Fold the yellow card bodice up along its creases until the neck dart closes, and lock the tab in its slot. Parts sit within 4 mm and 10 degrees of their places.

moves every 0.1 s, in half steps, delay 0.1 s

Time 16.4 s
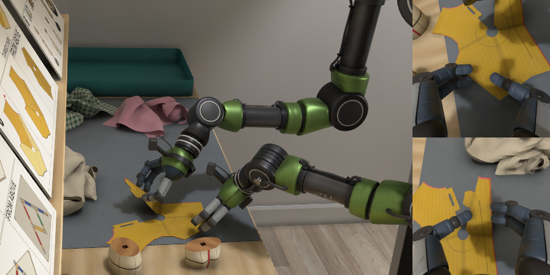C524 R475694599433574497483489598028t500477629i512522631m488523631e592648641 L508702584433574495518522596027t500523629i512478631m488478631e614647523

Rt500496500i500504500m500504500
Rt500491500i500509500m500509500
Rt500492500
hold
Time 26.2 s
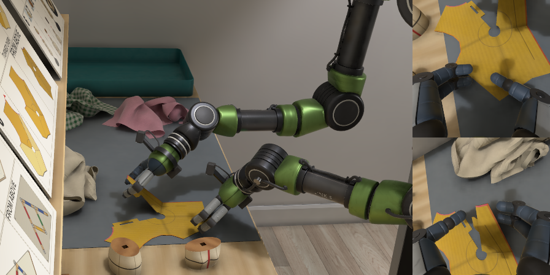C524 R466692599431573496510515598048t500467630i512532631m488532631e590648640 L508702584433574495518522596028t500524629i512478631m488478631e614647523

R514476503501500504500
R528468503500500508500
R537462501501500513500
R543464500500500516500
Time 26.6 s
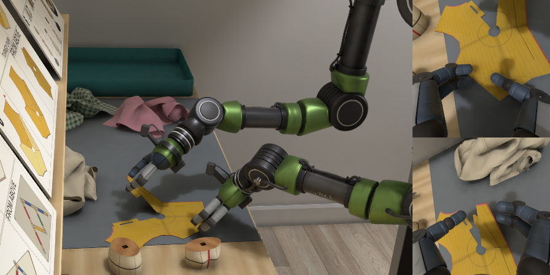C524 R470687600428570496510515598048t500467630i512532631m488532631e595648641 L508702584433574495518522596028t500523629i512478631m488478631e614647523

R544466498500500516500
R535476498499500512500
R523484499 Lt500502503
R511494498
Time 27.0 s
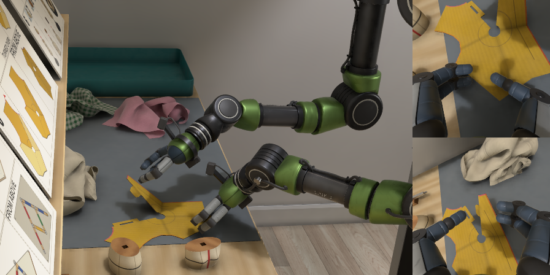C524 R476682599423564496509516598048t500467630i512532631m488532631e602648643 L508702584433574495518522596028t500524629i512478631m488478631e614647523

hold
R502500499
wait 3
Lt500503501
hold
R498500500
hold
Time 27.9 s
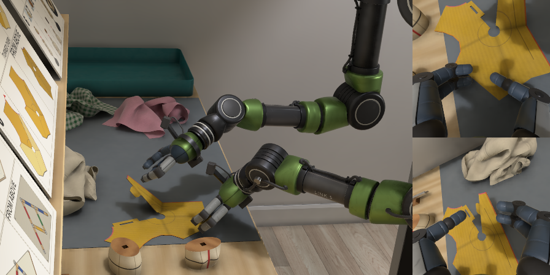C524 R476682599423564496508516598048t500467630i512532631m488532631e603648644 L508702584433574496518522596028t500523630i512478631m488478631e614647523

hold
hold
R511500507495502488500t500504500i500496500m500496500 L501492496
R521504513488504474500t500512500i500488500m500489500 L500474492499500498500
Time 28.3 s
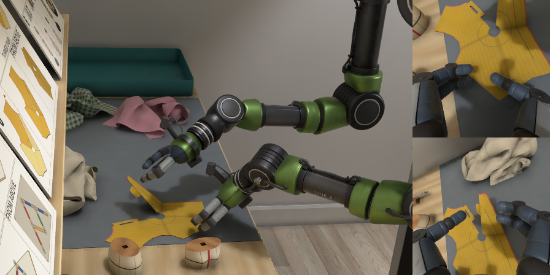C524 R476682599424565496509517598046t500468630i512531631m488531631e603648644 L508702584433574495518522596028t500524630i512478631m488478631e614647523

R529508517484506465500t500512500i500488500m500488500 L492450484499500494500
R531512518482506463500t500512500i500488500m500488500 L481432477501502488500t500499499
R532516514483506461500t500503499i500498499m500498499 L463434466501504478500t500498499
R530524511483506461500t500510495i500493497m500493497 L448442459501506469500t500502499i500496500m500496500
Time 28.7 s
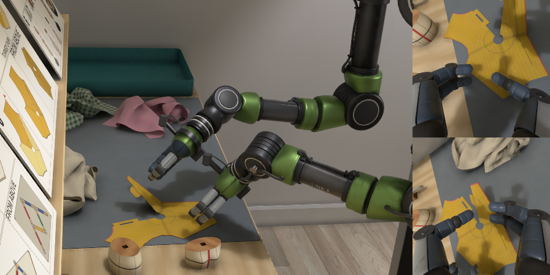C524 R481684602437577491515523596021t500481630i512519631m488519631e603648643 L506694581437578496520521596029t500525630i512478631m488478631e614647524

R531532508481506460500t500502499i500499499m500498499 L439458456503506464500t500509499i500490500m500490500
R530540503481506460500t500509496i500493498m500492498 L434470459503506462500
R532548497482506463500t500500503i500499502m500499502 L433480463503506462500
R531554493484504463500t500504499i500497499m500497499 L433486463503508462500t500502500
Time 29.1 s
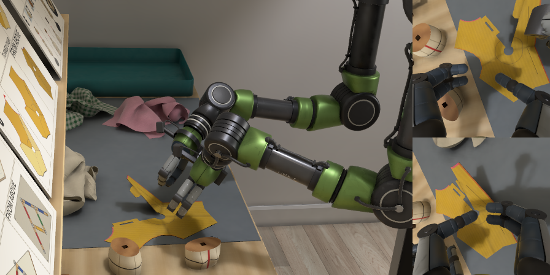C524 R487690603457589484525529592010t500487626i512514629m488514629e601648643 L496687574455589500527514595045t500532629i512470631m488470631e600648532

R530554489487504470500t500510494i500491496m500491496 L432488465503508462500
R524548487489502477500t500498502i500500501m500500501 L432492467504508460500i500499500m500499500
R517538490492502484500 L431494471504506460500
R511530490495502488500m500505503 L431496477504506460500
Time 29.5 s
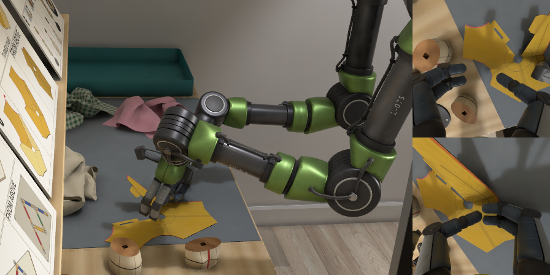C524 R491699601472593477532532589003t500490626i512511629m488510629e598648642 L484686568477597504534505594048t500533629i512468631m488468631e578645536

R508522494496502493500 L429500495503506462500
R507516496497500495500 L433506514504506466500
R505510503 L449520541502504476500
R503508513 L469534558
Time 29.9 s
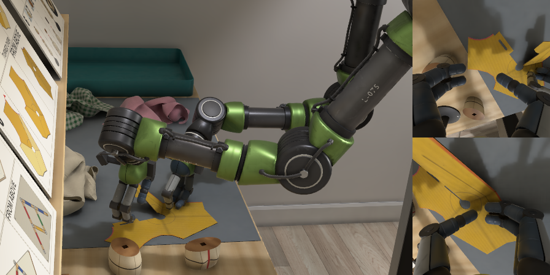C524 R492702600477594475534532588010t500485630i512514630m488512629e597648642 L471687569501600506538494592048t500533629i512468631m488468631e550633538

R499508529 L486546556
R496506542m500504503 L494548540
R494506550m500506503 L499542520501500502500
R494506552m500507504 L500534510
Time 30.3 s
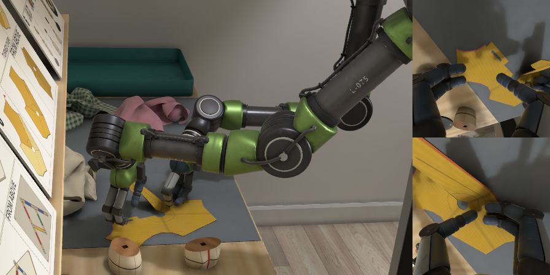C524 R492703606477594475535532588009t500485630i512514630m488509628e597648642 L469695577503600506538493592048t500533629i512468631m488468631e545630542

R493506544m500508504 L501528504
R496506534m500509505 L501520502
Rm500510505 L502512500
R500506510m500511505
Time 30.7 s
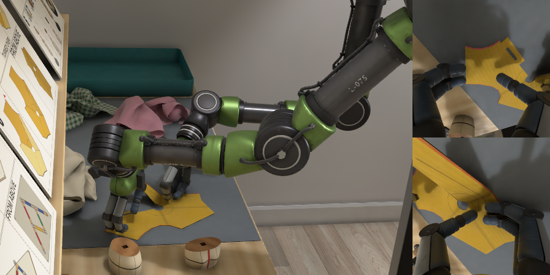C524 R491703611477594475535532588009t500485630i512514630m488509629e596648642 L469699577503600507538493592048t500533629i512468631m488468631e545629542

R501506504m500512505
Rm500512505
Rm500512505
Rm500512505
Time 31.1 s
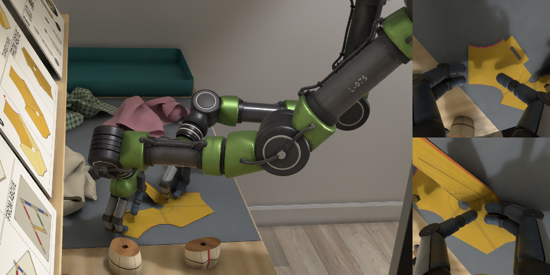C524 R490702612477594475535532588010t500485630i512514630m488512630e595648642 L469700577502600507538493592048t500533629i512468631m488468631e545629542

Rm500512505
hold
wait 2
L503506495
L504514491
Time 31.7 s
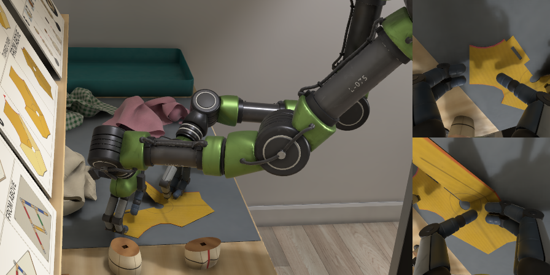C524 R490702612477594475535531588011t500485630i512514630m488514631e595648642 L469700577502600507538493592048t500533629i512468631m488468631e545629542

L507520489500498500500
R503510503 L504518493
L503514495
L502510499
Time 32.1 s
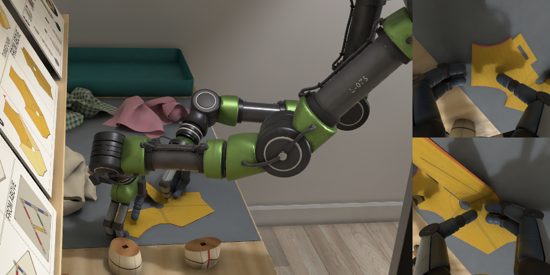C524 R490702612477594475535531588011t500485630i512514630m488514631e595648642 L470703575502600507537493593048t500533629i512468631m488468631e545630541

Rm500511505 L503504503
L504502509
L505500512
L505500514
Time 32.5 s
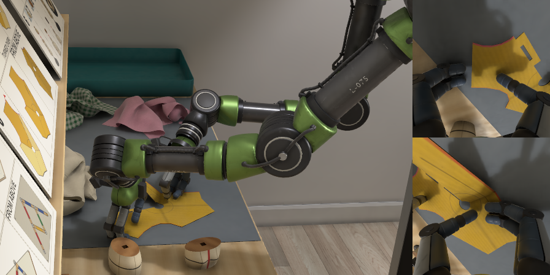C524 R490702612477594476535531588011t500485630i512514630m488514631e595648642 L470704576502600507537493593048t500533629i512468631m488468631e545630541

Rm500510504 L505500512
L505500512
L506500510
L504498509
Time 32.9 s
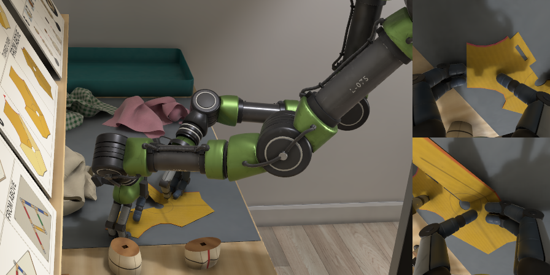C524 R490702612477594476535531588011t500485630i512514630m488514631e595648642 L471704578502600507537493593048t500533629i512468631m488468631e546630542

L503496505
L501492502
L501488502500500502500
L501484502i500501499
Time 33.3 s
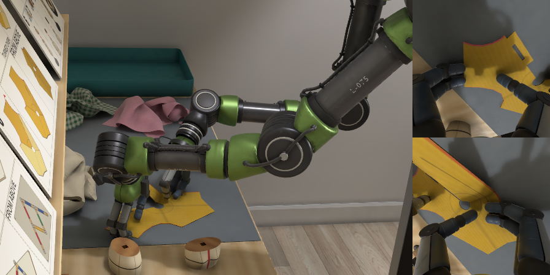C524 R490702612477594476535531588011t500485630i512514630m488514631e595648642 L471703578502600507537493593049t500533629i512467631m488467631e546631542

R503510503498500501500 L503480503499500504500m500501499
Rm500509504 L503476503499500504500
L503472505499500506500
L502468507499500506500i500502500
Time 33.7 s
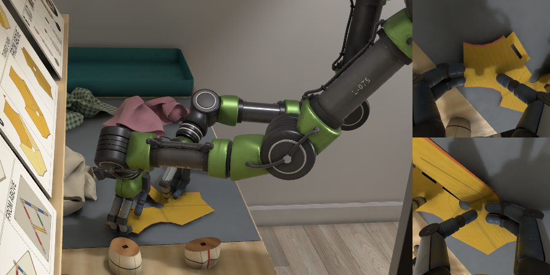C524 R490702612477594475535531588011t500485630i512514630m488514631e595648642 L471700579500600506537494593049t500533629i512467630m488467630e549632542

L502460509498500508500m500502500
L503454513498500508500
L502450517500500510500
L503448523500500510500
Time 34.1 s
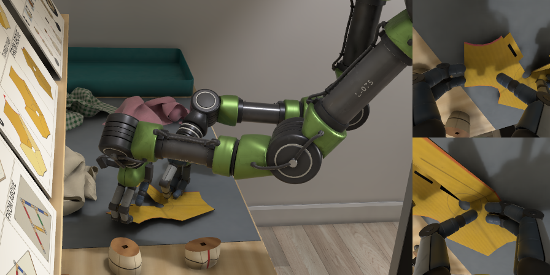C524 R490702612477594475535531588011t500485630i512514630m488514631e595648642 L471693580495600505537497593048t500533629i512468631m488468631e552634543

L504446528500500510500
L502446533498500510500i500499500
L501448539498500510500
L500452543498500510500m500502499
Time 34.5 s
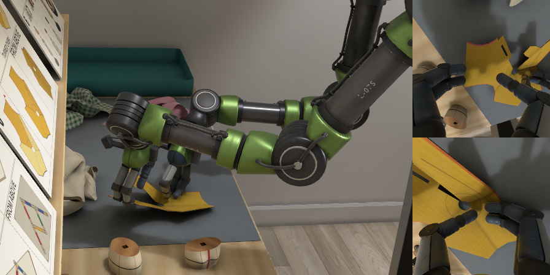C524 R490702612477594475535531588011t500485630i512514630m488514631e595648642 L472685584490599505537499593048t500533629i512469631m488467631e554635544

Rm500508504 L499460545500500510500
L500466543500500508500
L499474539501500506500m500502500
Rm500508503 L499480531499500506500m500502500
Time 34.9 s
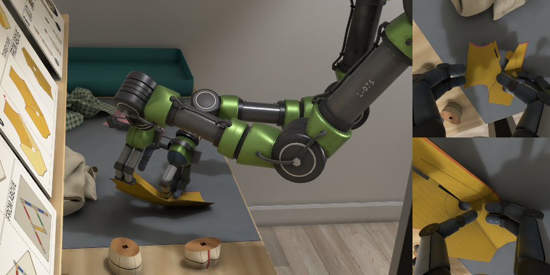C524 R490702612477594475535531588011t500485630i512514630m488514631e595648642 L471677593484599504538503593048t500533629i512468631m488468630e554635547

L499488520
L501494513
hold
L501498502
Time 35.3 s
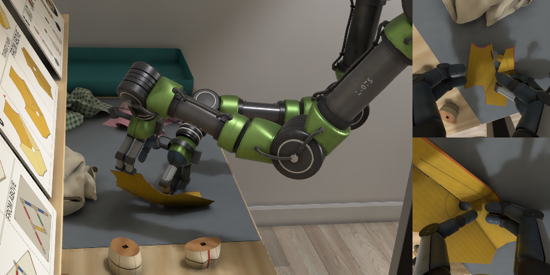C524 R490702612477594475535531588011t500485630i512514630m488514631e595648642 L471675596482598503537504593048t500533629i512468631m488469630e554634549

hold
Lm500500501
hold
hold
L504498501m500500499
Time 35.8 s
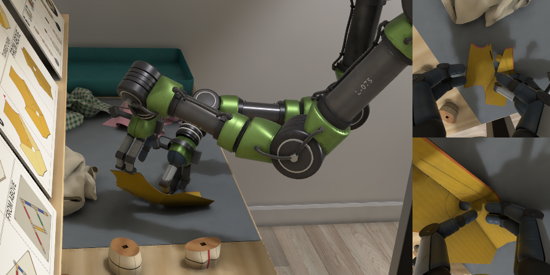C524 R490702612477594475535531588011t500485630i512514630m488514631e595648642 L471675596482598503537504593048t500533629i512468631m488469631e554634549

Lm500500499
L508496502
L508496502
Rm500507504 L509494504
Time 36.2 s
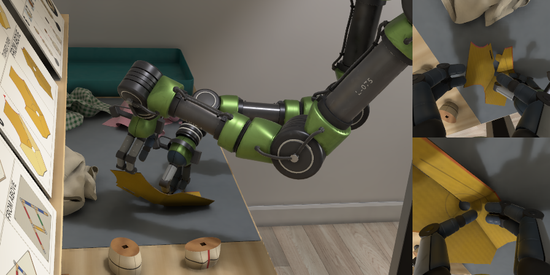C524 R490702612477594475535531588011t500485630i512514630m488514631e595648642 L471674596482598503537504593048t500533629i512468631m488468631e554635549

L509494506
L506494508
L506494508
L506492508
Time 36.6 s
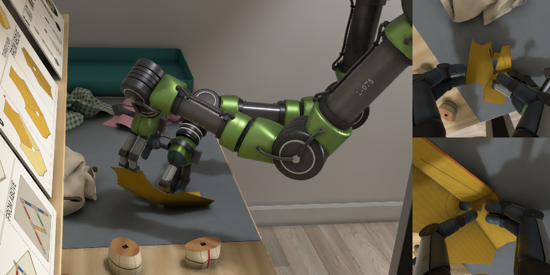C524 R490702612477594475535531588011t500485630i512514630m488514631e595648642 L473673597482598503538504593048t500533629i512468631m488468631e555635549

L506492508
L508492510
L508494510
Rm500507503 L510492511
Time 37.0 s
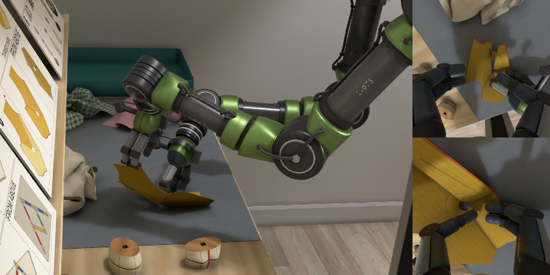C524 R490702612477594475535531588011t500485630i512514630m488514631e595648642 L474672599482598503537504593048t500533629i512468631m488468631e556635549

L512492511
L510492511
L508494508
L505496505
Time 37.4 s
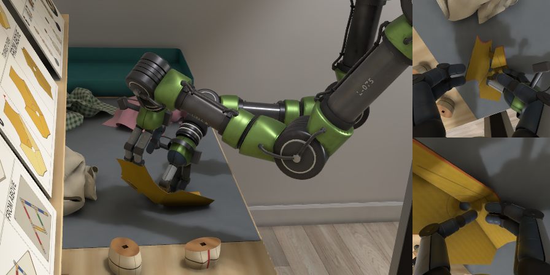C524 R490702612477594475535531588011t500485630i512514630m488514631e595648642 L475671601482598503538504593048t500533629i512468631m488468631e556635550

L505498503
L503498503m500501500
hold
L500494498
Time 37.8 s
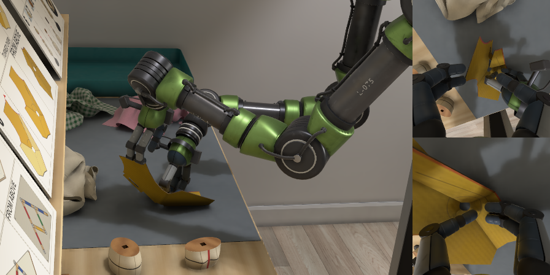C524 R490702612477594475535531588011t500485630i512514630m488514631e595648642 L476671601482598503538504593048t500533629i512468631m488468631e557635550

L497488495
L494482492
L492480492
L492482490
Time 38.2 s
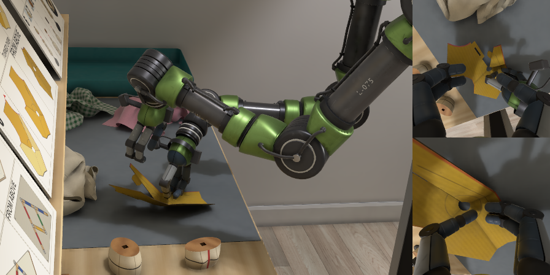C524 R490702612477594475535531588011t500485630i512514630m488514631e595648642 L475669601482598503538504593048t500533629i512468631m488468631e556635550

L494484490
hold
hold
hold
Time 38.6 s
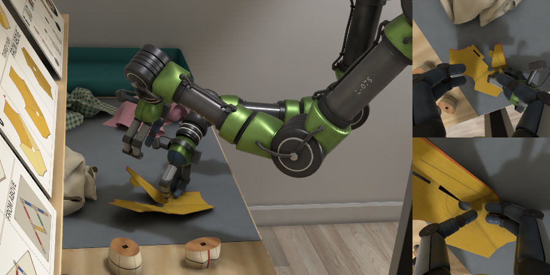C524 R490702612477594475535531588011t500485630i512514630m488514631e595648642 L474666599482598503537504593048t500533629i512468631m488468631e555634550

L495496478501500496500
L491496454501500494500
L487496437502500492500
L487500435502500490500
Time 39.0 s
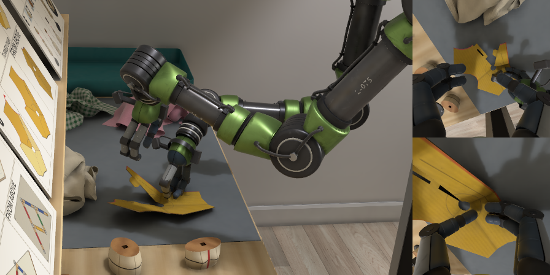C524 R490702612477594475535532588011t500485630i512514630m488514631e595648642 L473666595484599504537503593048t500533629i512468631m488468631e554634549

L487502435500500490500
L487506435500500490500
L488514437500500492500
L488522439500500492500
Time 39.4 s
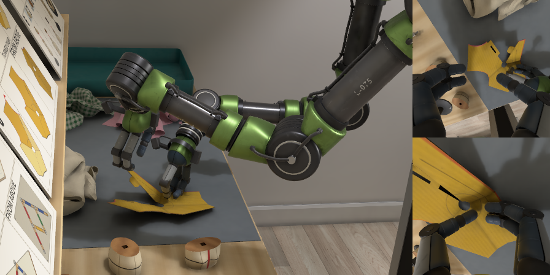C524 R490702612477594475535531588011t500485630i512514630m488514631e595648642 L471667584490599505538499593048t500533629i512468631m488468631e551633545

L491534451502500492500
L493544461502500492500
L497556477
L498562489
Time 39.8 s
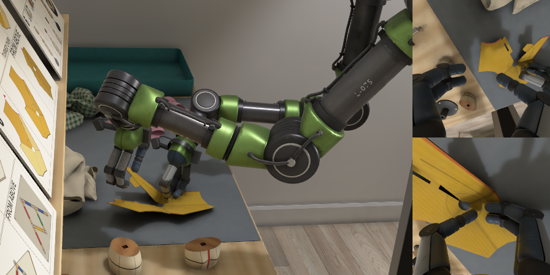C524 R490702612477594475535531588011t500485630i512514630m488514631e595648642 L469673575495600506538497593048t500533629i512468631m488468631e549633541

Rm500506503 L502564500
L505564505
L504560509500500500500
L503552511
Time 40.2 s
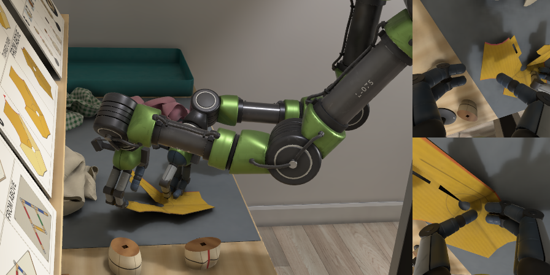C524 R490702612477594475535531588011t500485630i512514630m488514631e595648642 L469684575495600506538496593048t500533629i512468631m488468631e550633541

L503540511
L505530512
L507518512500500500500
L507510514
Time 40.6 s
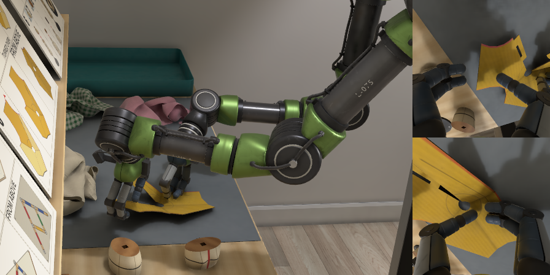C524 R490702612477594475535531588011t500485630i512514630m488514631e595648642 L470692577495600506538496593048t500533629i512468631m488468631e550633541

L507506514
L506504516
L506498516
L506488516500500502500
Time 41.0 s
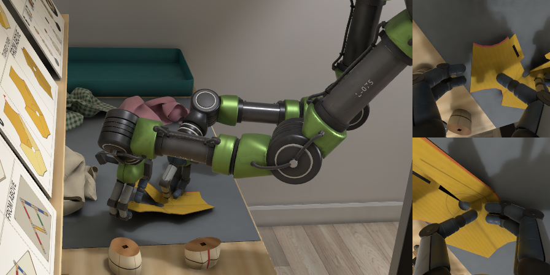C524 R490702612477594475535531588011t500485630i512514630m488514631e595648642 L471693580496600506538496593048t500533629i512468631m488468631e551634542

L504476515499500506500
L504468517498500508500
L503458523498500508500
L503452530500500510500
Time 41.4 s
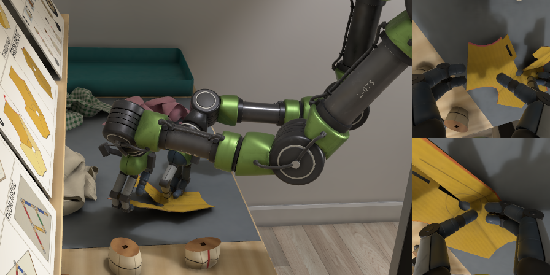C524 R490702612477594475535531588011t500485630i512514630m488514631e595648642 L471689582492600505538498593048t500533629i512468631m488468631e553634543

Rm500505502 L502450535500500510500
L500452541500500510500
L498458543498500510500
L498464541498500510500
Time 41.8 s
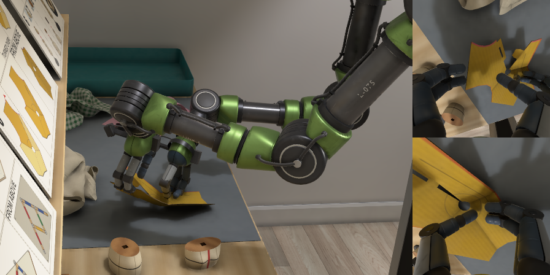C524 R490702612477594475535531588011t500485630i512514630m488513630e595648642 L471680589487599504538501593048t500533629i512468631m488468631e554635545

Rm500506503 L504472536
L507476531501500506500
L508480525
Rm500506504 L508486518
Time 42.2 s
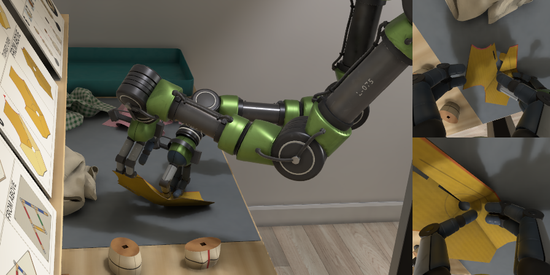C524 R490702612477594475535531588011t500485630i512514630m488513630e595648642 L472675595482598504537504593048t500533629i512468631m488468631e555635548

L507490514
L506494510
hold
L502498500m500499500
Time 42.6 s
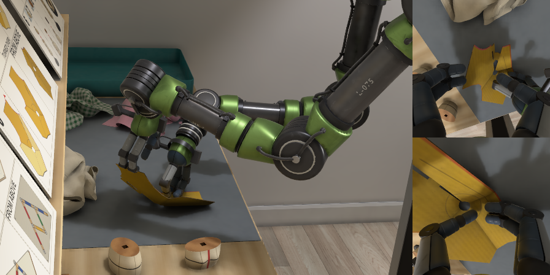C524 R490702612477594475535531588011t500485630i512514630m488513631e595648642 L472674597482598504537504593048t500533629i512468631m488468631e555635549

hold
hold
hold
L500498502
L499498506m500501500
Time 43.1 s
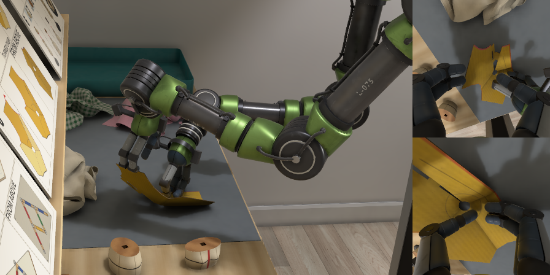C524 R490702612477594475535531588011t500485630i512514630m488513631e595648642 L472674597482598504537503593049t500533629i512468631m488467631e555635549

L498496510
L498496510
L500496508
L502496507
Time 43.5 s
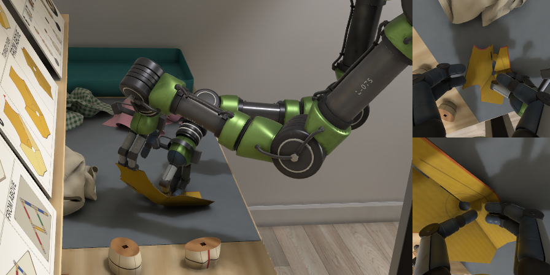C524 R490702612477594475535531588011t500485630i512514630m488513631e595648642 L472673599482598504537503593048t500533629i512468631m488468631e554634550

L505496505
L507494506
L507494506
L508494508
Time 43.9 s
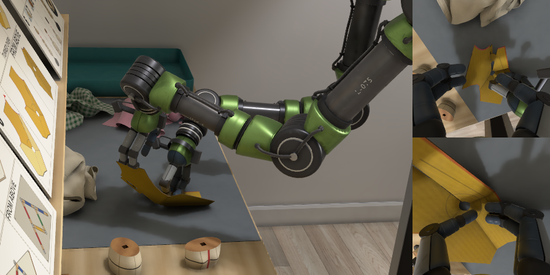C524 R490702612477594475535531588011t500485630i512514630m488513631e595648642 L472673600482598504537503593048t500533629i512468631m488468631e555634550

L508494508
L508494508
L509494506
L509494504
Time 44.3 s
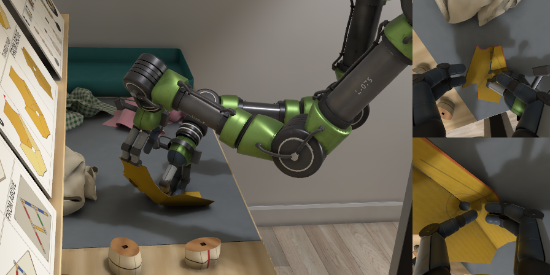C524 R490702612477594475535531588011t500485630i512514630m488513631e595648642 L474672601482598504538503593048t500533629i512468631m488468631e555635550

L509496504
L509496506
L507496506
L507496506
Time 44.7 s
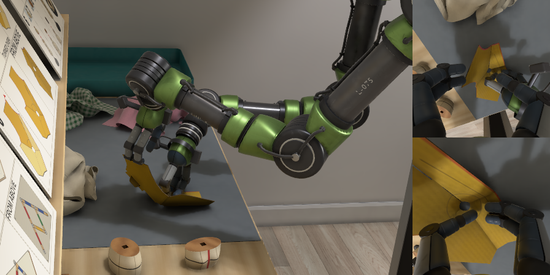C524 R490702612477594475535531588011t500485630i512514630m488514631e595648642 L475671602482598504537503593049t500533629i512468631m488467631e556635551

hold
hold
Lm500504498
L502498500m500505498
hold
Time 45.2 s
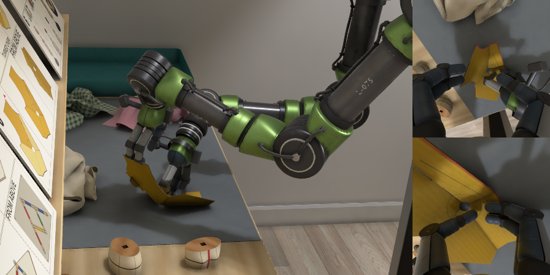C524 R490702612478594475535531588011t500485630i512514630m488513631e595648642 L475671602482598504538503593050t500533629i512468631m488465631e556635551

Lm500506498
L500492498
L499486496m500506498
L496480493m500506498
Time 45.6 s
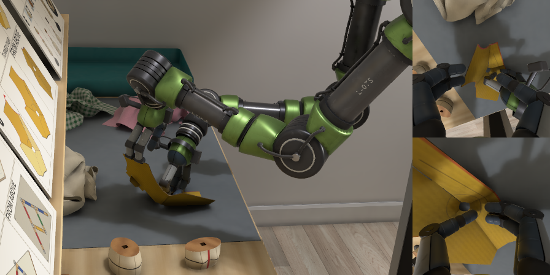C524 R490702612478594475535531588011t500485630i512514630m488513631e595648642 L475670602482598504538503593049t500533629i512468631m488467631e556635551

L492480492
Rm500506503 L492482490m500499500
L492486490m500497501
hold
